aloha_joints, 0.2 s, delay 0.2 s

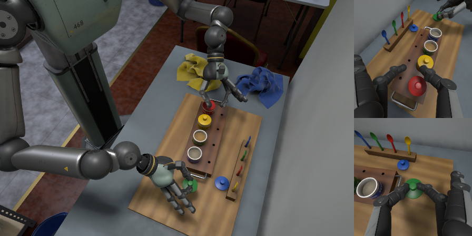R joints 19 36 -22 106 -48 -39 148, 627 -161 913, 65 37 -67, 51 -86 1, 11, tips 0 -15 144, 23 85 143, 0 14 146, -23 86 142. L joints 17 39 -14 116 -70 -26 150, 542 134 952, 46 -57 -67, -79 -62 -1, 28, tips 0 24 145, 23 -102 129, 0 -22 147, -23 -100 132. Torso joints 779. Base. Camera 751 -401 1664, -33 46 -83, 81 59 1
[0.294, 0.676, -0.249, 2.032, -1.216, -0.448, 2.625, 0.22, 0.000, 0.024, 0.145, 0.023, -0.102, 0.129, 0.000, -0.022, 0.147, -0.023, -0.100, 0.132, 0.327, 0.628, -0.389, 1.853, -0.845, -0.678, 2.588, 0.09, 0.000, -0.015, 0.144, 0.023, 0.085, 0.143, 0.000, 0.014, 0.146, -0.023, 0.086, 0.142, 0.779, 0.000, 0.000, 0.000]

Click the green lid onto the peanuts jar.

[0.522, 0.499, -0.379, 1.743, -1.167, -0.499, 2.513, 0.22, 0.000, 0.023, 0.145, 0.023, -0.103, 0.129, 0.000, -0.022, 0.147, -0.023, -0.103, 0.130, 0.461, 0.581, -0.437, 1.869, -1.099, -0.540, 2.607, 0.00, 0.000, 0.008, 0.133, 0.023, 0.081, 0.144, 0.000, -0.020, 0.126, -0.023, 0.081, 0.144, 0.779, 0.000, 0.000, 0.000]
